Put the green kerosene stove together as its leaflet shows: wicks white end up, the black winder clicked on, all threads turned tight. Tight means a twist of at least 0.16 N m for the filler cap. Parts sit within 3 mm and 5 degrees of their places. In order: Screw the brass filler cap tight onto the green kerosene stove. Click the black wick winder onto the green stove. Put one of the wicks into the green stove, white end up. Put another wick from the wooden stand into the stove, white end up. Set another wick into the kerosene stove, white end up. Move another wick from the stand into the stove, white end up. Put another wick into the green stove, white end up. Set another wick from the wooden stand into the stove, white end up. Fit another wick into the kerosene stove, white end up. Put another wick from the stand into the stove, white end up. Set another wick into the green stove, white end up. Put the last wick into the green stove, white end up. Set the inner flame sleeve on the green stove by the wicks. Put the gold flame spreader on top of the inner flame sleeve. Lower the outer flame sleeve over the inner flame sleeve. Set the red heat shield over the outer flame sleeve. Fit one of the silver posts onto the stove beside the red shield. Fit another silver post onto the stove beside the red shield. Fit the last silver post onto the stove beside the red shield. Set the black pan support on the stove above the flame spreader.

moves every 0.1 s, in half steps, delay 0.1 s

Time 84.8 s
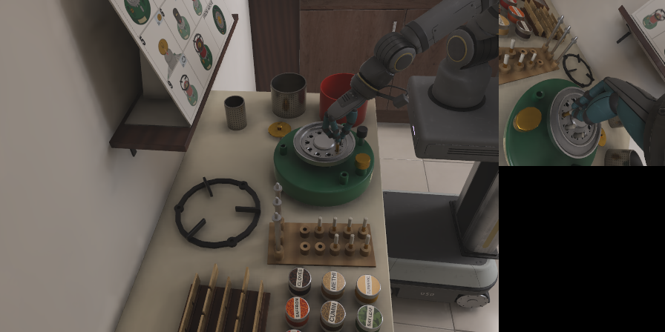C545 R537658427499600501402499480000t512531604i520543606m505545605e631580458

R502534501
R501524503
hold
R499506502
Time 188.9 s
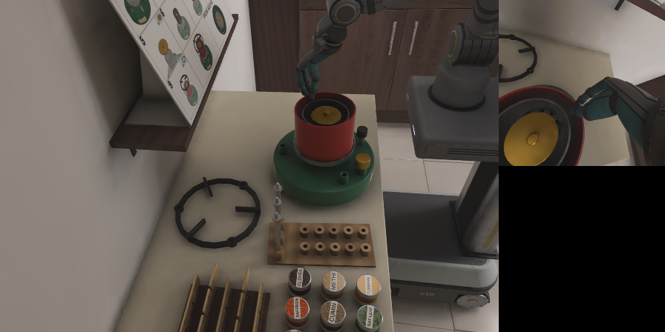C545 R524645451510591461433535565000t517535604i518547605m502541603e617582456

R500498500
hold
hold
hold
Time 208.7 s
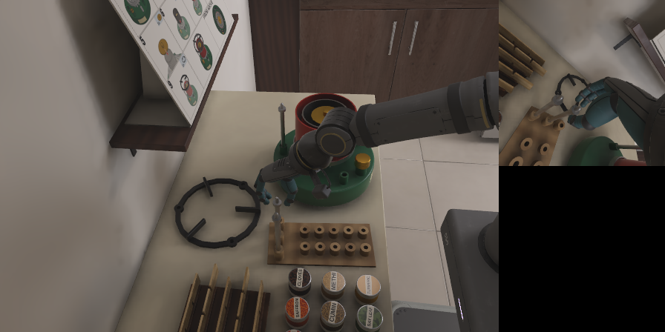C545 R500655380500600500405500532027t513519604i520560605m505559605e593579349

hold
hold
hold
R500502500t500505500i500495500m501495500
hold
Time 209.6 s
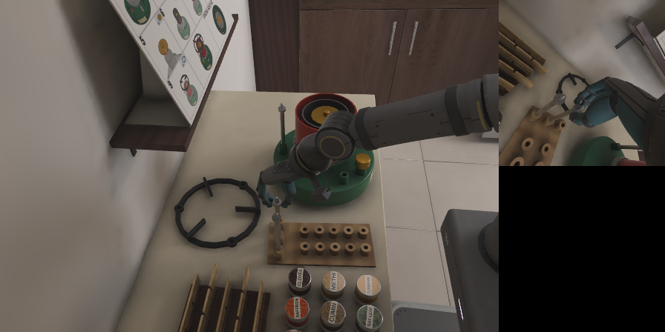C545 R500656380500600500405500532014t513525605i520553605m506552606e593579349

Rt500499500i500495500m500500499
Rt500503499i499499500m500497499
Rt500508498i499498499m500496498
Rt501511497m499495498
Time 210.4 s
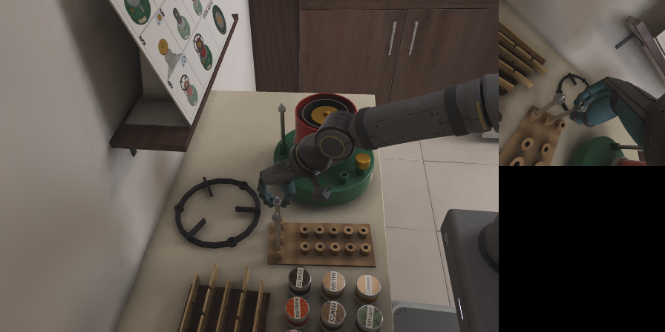C545 R500657380500600500405500532011t513526605i520550605m505550606e593579349

R499492502
R499476502
R499456502
R499436502
R507426509498498499500
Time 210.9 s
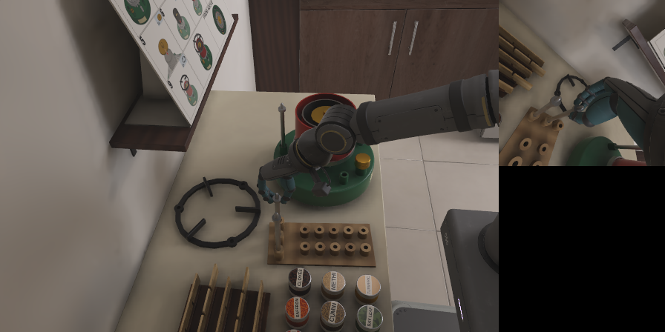C545 R500652380500600500405500532011t513526605i520550605m505550606e594578349

R520426527498496499500t500509497i500496499e536486524
R542428554500494500500t500510497i499495499
R569430579500490500500t500511497m500494498
R595436594500486500500e618490643
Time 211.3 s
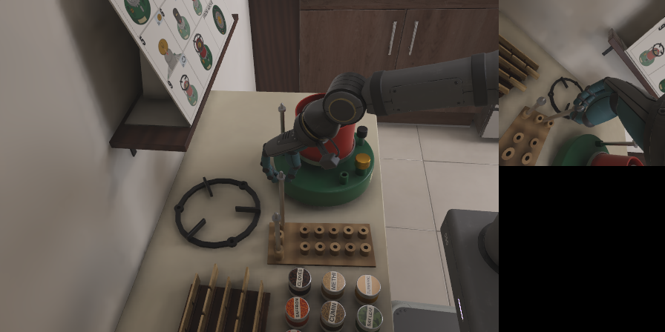C545 R503640385500600500405500530011t513526604i520550605m505550606e600576353

R614444601498484499500e636508652
R620452597500486500500e636526622
R618464584500486500500
R608482567501488498500
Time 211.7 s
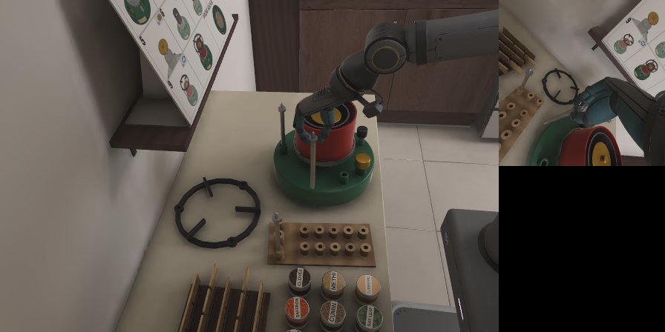C545 R521631401499600499402500522011t513526605i520550605m505550606e620576375

R590498552501490498500
R568510535501492498500
R547516522
R529518513
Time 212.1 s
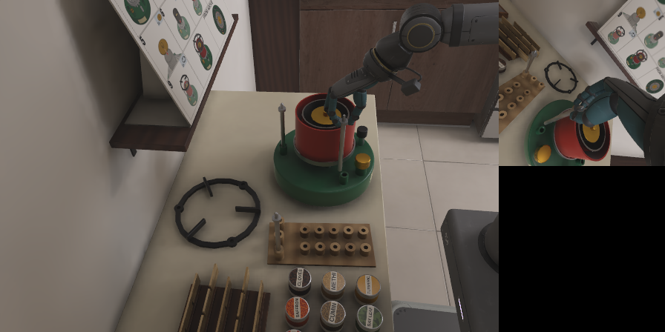C545 R536631410500600499401500516011t513526605i520550605m505550606e636581383

R516516508501498498500
hold
hold
hold
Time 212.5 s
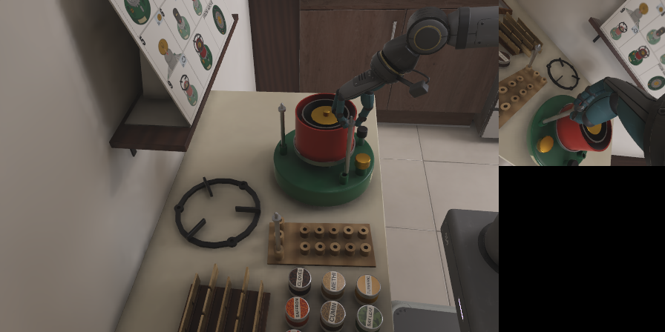C545 R539633411500600500401500515011t513526605i520550605m505550606e639583383

R498500499t499511497
hold
hold
hold
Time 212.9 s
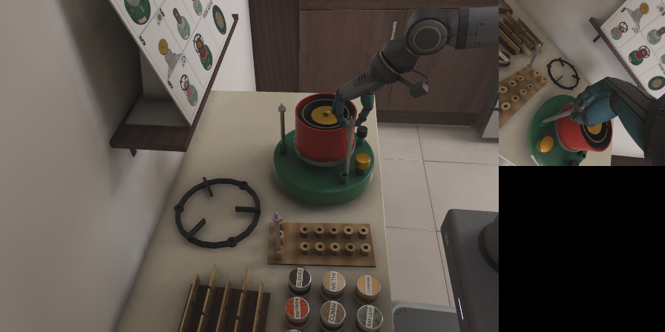C545 R539633411500600500401500515011t512526605i520550605m505550606e639583383

hold
hold
hold
R497500501
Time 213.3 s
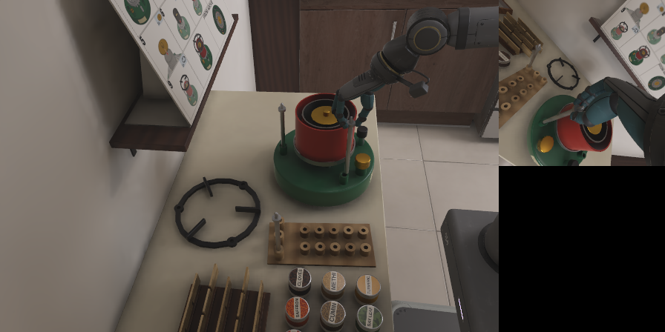C545 R539633411500600500401500515011t512526605i520550605m505550606e639583383

hold
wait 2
R495504502
R493510506
R493512506
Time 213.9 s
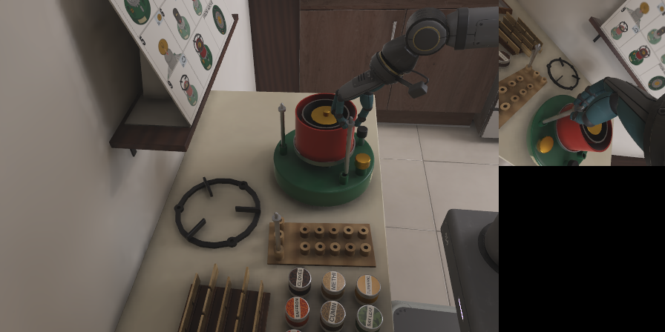C545 R539634411500600500401500515011t512526605i520550605m505550606e639583383

R497512503
R499512502
R500512500
hold
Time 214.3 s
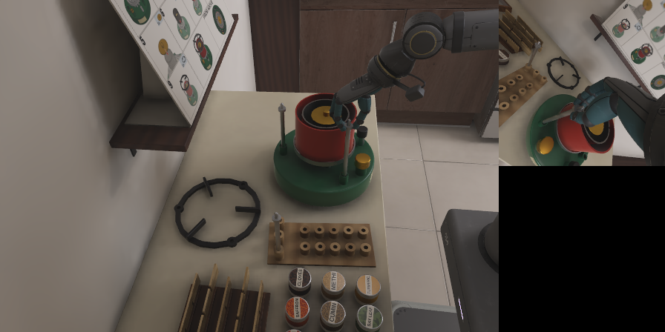C545 R539636411500600500401500515011t512526605i520550605m505550606e638583384

R498504499
hold
hold
R498506499
R501514498
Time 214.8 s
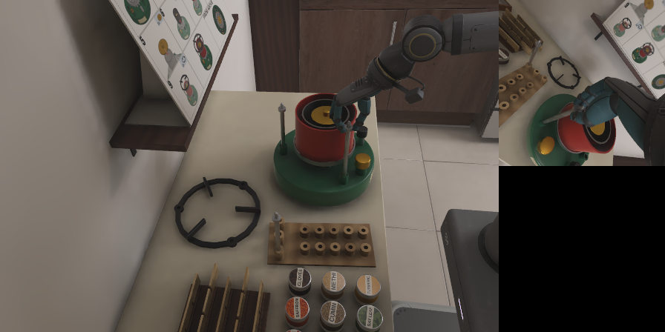C545 R538637411500600500401500515011t512526605i520550605m505550606e638583384

R501522496
R502526494
R501524496
R501520498
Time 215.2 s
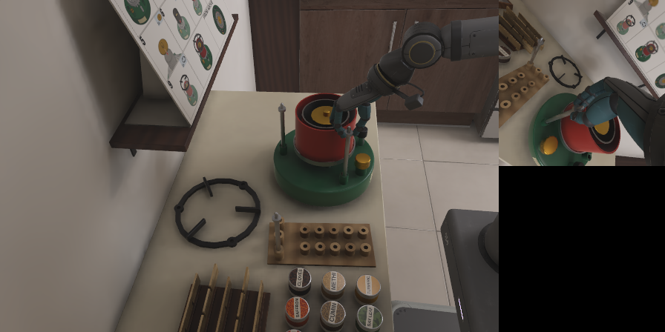C545 R539641411500600500401500515011t512526605i520550605m505550606e638583384

hold
hold
hold
Rt500508498i500497499m500495498
R498496499t500503499i500499499m500498499
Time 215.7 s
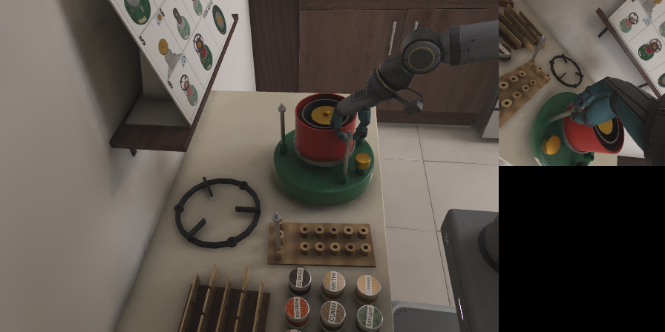C545 R539642411500600500401500515011t512526605i520550605m505550606e638583384

R498484499t500499500i500501500m500501500
R497470501t500499500i500501500m500501500
R498456499t500498500i500502500m500502500
R496448494t500498500i500503500m500502500e506502500
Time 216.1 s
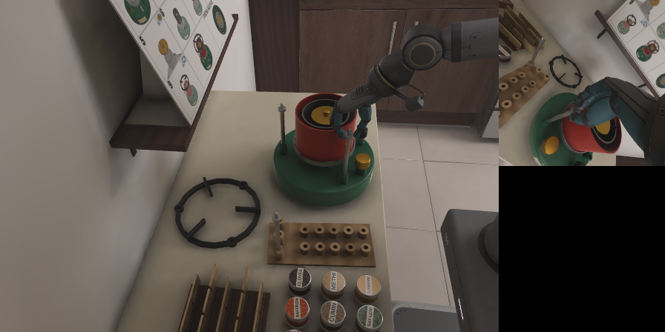C545 R539640411500600500401500515014t512525605i520551605m506552606e638583383

R481454472500502500500t500494499i500507500m500508499
R462466446500504500500t500495500i500507500
R434484412500508500500
R413498389500512500500
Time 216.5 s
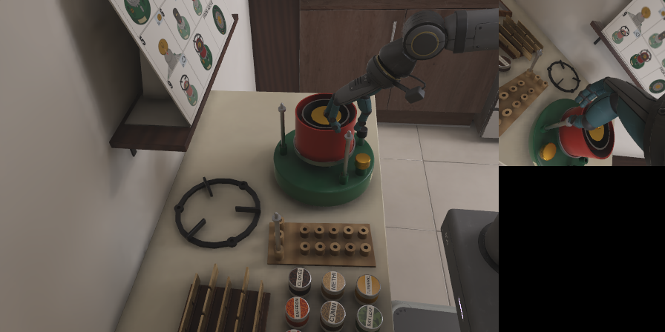C545 R536632405500600500401500516026t512520604i520558605m506559605e637582382

R395512379500514500500
R386524382499516502500t501500500
R379536388499514502500
R379546400499514502500
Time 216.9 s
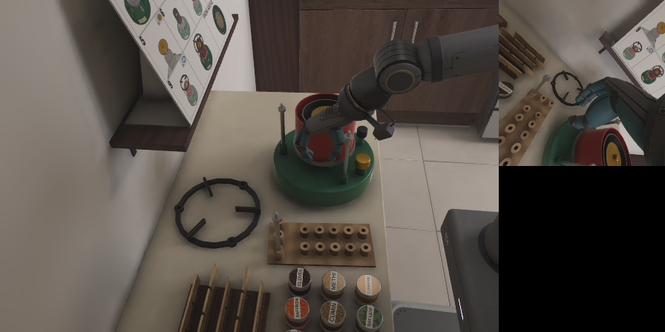C545 R519634386500600500403500524028t512519605i520559605m506560605e623576372

R390558417499512502500
R409564439499510502500
R439560463501508503500
R466548483
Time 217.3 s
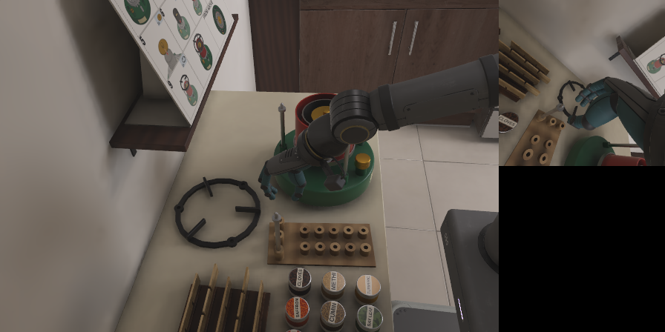C545 R501644372501600500405501531028t513519605i520560605m506560605e603575358

R486528497
hold
hold
R499500502
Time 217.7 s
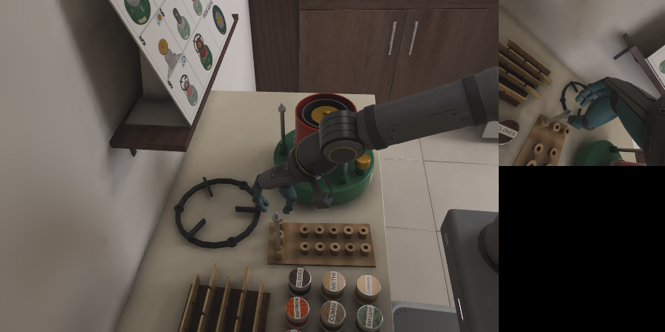C545 R499649371500600501405500532028t513519605i520560605m506560605e598577353

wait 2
R499518502498500499500
R501534503
R501544503
R501538503
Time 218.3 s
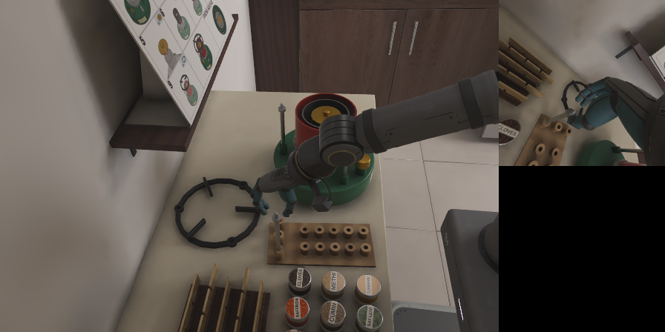C545 R499652371500600500405500532028t513519605i520560605m506560605e597577353

R499524502
hold
R499504502
hold
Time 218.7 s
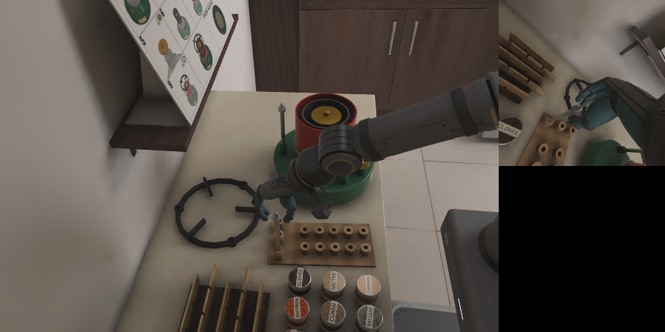C545 R499656371500600500405500532028t513519605i520560605m506560605e595578352

hold
Rt500506500i500495500m500495500
R499502502
Rt500506500i500495500m500495500
Rt500505500i500495500m500495500
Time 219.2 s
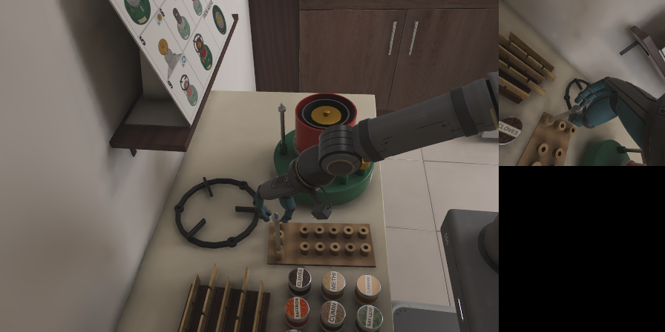C545 R499656371500600500405500532019t513524605i520555605m506556605e595578352

Rt500505500i500495500m500495500
Rt500505500i500495500m500495500
Rt500502499i500499499m500499499
Rt500507498i499498499m500498499
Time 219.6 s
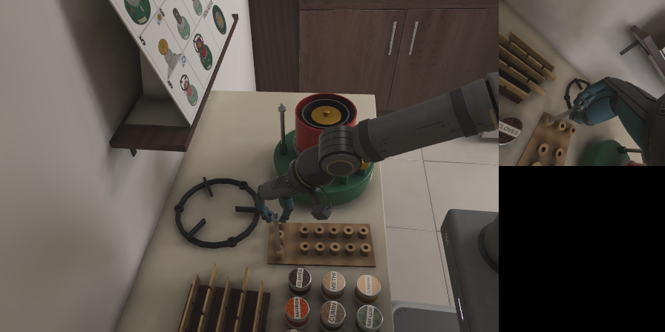C545 R499656371500600500405500532013t513526605i520551606m506552606e595578352

Rt501511496i499497499m499496498
Rt501512496i499495499
Ri499494498m500494497
hold
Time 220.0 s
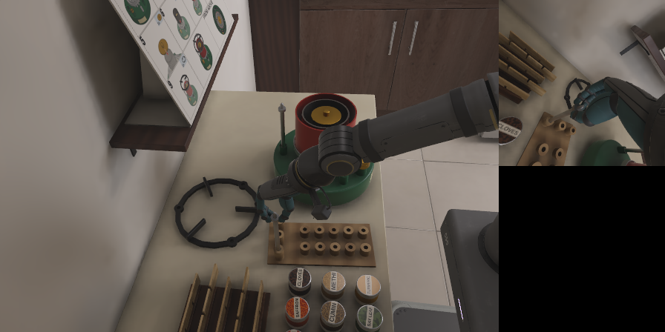C545 R499656371500600500405500532011t513528604i520552606m505552605e595578352

Rm500494498
hold
hold
hold
